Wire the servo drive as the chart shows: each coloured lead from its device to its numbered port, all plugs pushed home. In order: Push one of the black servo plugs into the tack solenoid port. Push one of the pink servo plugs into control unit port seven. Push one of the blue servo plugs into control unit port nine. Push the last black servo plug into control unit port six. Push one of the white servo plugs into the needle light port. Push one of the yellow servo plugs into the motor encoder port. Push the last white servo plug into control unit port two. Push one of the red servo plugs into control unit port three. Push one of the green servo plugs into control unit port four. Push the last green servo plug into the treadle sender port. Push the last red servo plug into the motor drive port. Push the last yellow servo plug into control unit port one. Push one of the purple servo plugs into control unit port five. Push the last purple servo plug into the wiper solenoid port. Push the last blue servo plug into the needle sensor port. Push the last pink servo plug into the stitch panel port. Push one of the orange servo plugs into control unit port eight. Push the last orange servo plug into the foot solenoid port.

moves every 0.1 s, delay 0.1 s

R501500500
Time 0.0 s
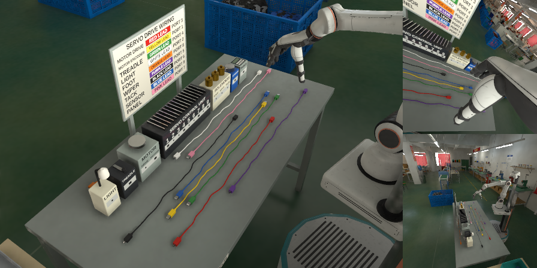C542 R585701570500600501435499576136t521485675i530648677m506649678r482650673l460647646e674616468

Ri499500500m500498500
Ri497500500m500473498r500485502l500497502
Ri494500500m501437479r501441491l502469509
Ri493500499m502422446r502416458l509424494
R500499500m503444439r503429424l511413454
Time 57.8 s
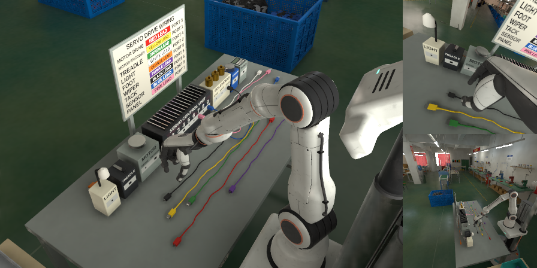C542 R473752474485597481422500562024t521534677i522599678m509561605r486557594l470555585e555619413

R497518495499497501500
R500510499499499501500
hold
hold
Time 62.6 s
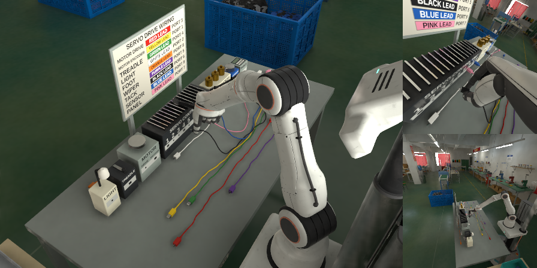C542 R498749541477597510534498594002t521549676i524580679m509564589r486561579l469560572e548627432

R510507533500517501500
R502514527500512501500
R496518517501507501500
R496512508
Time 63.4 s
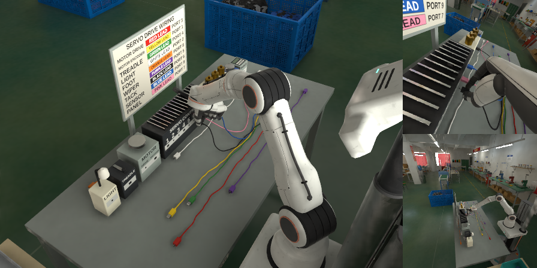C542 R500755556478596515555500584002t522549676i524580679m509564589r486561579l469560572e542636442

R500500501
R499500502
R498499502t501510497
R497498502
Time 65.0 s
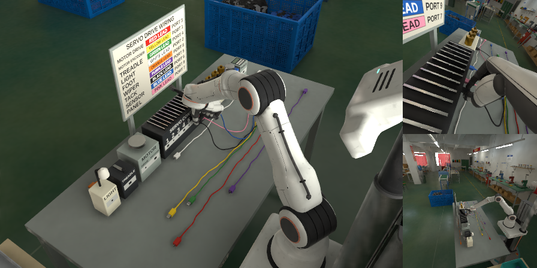C542 R497755558479597516561500579002t521549676i523580678m509564589r485561579l469560572e539638444

R496499502501502500500
R496499502
R495499502
R494500502
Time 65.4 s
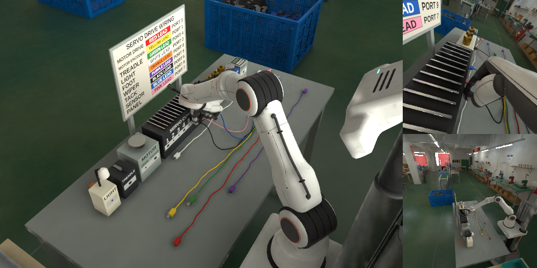C542 R497755558480597517565500576001t519550676i523580679m509564589r485561579l469560572e538639445

R494500503t509527490i506470487
R494499503
R495499502
hold
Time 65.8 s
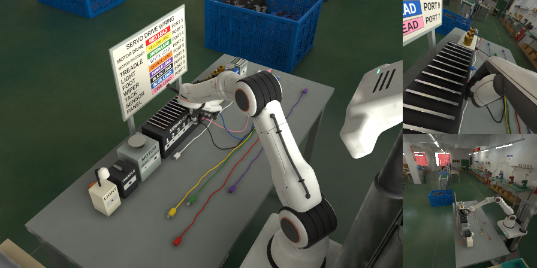C542 R496755559480597517565500576001t519550676i523580679m509564589r485561579l469560572e537640445

hold
R498499500t505514496i503484495
R500499499t500499500i500499500l500500501
R500499499i500501500l500500501
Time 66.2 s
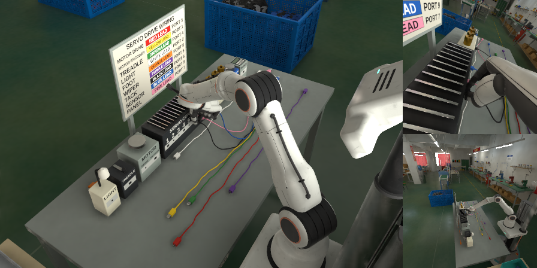C542 R496755559480596517564500577002t520549676i522581679m509564589r485561579l469560572e538640445

R500498499t500499500i500501500l501500500
R500494498t500499500i500502500l501500500
R501488497t500498500
R500482494t501492500i499510499m500497504r501497504l501497503
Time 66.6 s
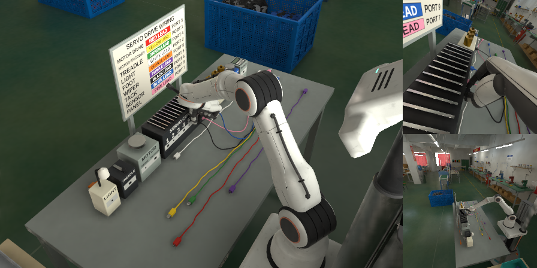C542 R496753558480596517564500577005t519547676i522583679m509564589r485561579l468560572e538638444

R498480488499499500500t501487500i498517499m500499505r500498504l500498504
R491485477499497500500t502487500i499515499m500498511r500497509l501497508
R486492468499496500500t501493500i499507499m500499507r500500506l501499505
R483501464499496500500i500501500m500500504r500499504
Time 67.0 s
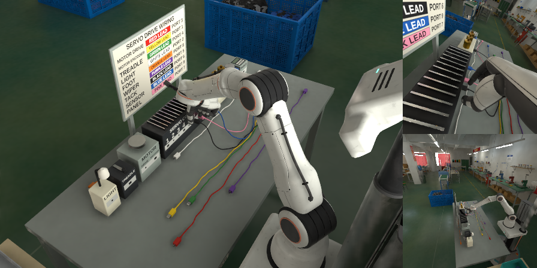C542 R493747549479596516561500579025t521534676i521599678m509561599r486558588l469556579e540633437

R481507464499496501500m500500503r500500503l501500502
R482515466499495501500r500500503l501500502
R485519471499495500500m500500503r500500503l500500502
R489522478499497500500m500500503r500500503l500500503
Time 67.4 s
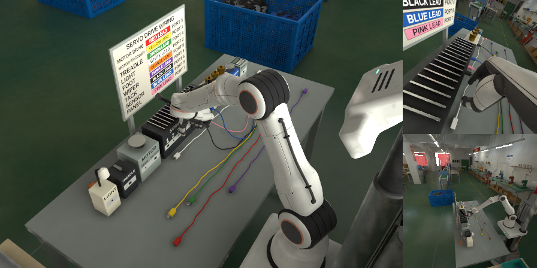C542 R485753535478597514556501583026t521534676i521600678m509561601r486558591l469556582e538631432

R494519487499498501500m499500503
R498512494m499500503r500499502
hold
hold
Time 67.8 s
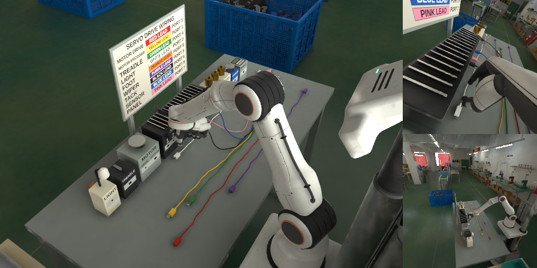C542 R483759531477596513555502584025t521534676i521600678m509561604r486557593l469556584e536632432

Rm500501501
R500500499
R494504498
R487508497
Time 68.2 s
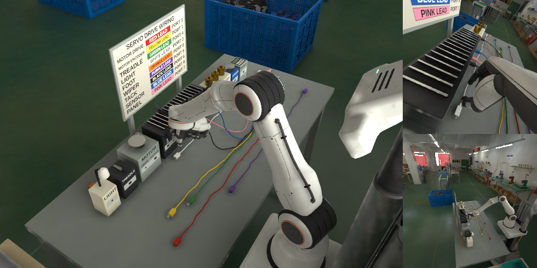C542 R482759531477596513555502584026t521534676i521600678m509561605r486557594l469556584e536632432

R483510497
R485510497
R491511498
R498513499
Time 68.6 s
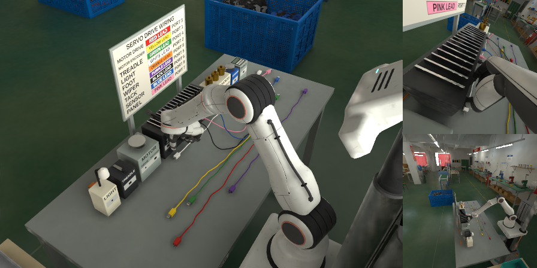C542 R475764530477597513555502584026t521534676i521600678m509562605r486557594l469556584e531635434

R501512500
R502509499
R503504498
R506501496
